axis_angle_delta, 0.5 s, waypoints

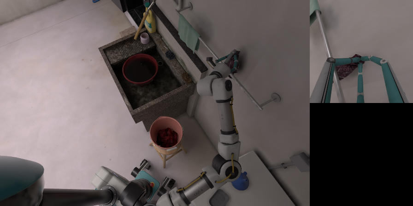R 882 -144 1446, 98 -5 -21, 6 -87 49, 3, tips 0 -11 194, 7 -1 198, -5 -2 199. Base. Camera 166 -221 2230, 30 31 -90, 57 -82 -9

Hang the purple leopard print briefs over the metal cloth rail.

position: -4.1 2.0 -1.1; rotation: 0.08 1.00 0.03 2.5; gripper: 6.5; thumb: 0.0 2.8 -1.2; index: -4.9 -2.3 -3.2; middle: 4.9 -2.4 -3.4
base: 0.0 0.0 0.0
